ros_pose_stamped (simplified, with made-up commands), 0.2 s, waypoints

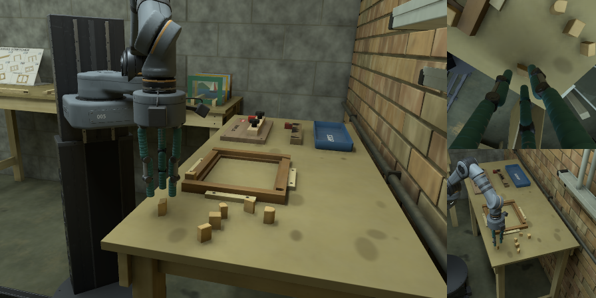R 569 2 919, 0 1 -100, 82 57 1, 35. Base. Camera 1198 -239 1208, -81 50 -29, 52 86 4
pose: {position: {x: 0.5691, y: 0.0024, z: 0.9192}, orientation: {x: -0.463, y: -0.887, z: -0.003, w: 0.001}}
gripper: {position: 0.0349}
base: {forward: 0.0000, left: 0.0000, turn_left: 0.000}

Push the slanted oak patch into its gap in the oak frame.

pose: {position: {x: 0.5685, y: 0.0032, z: 0.9122}, orientation: {x: -0.462, y: -0.887, z: -0.003, w: 0.000}}
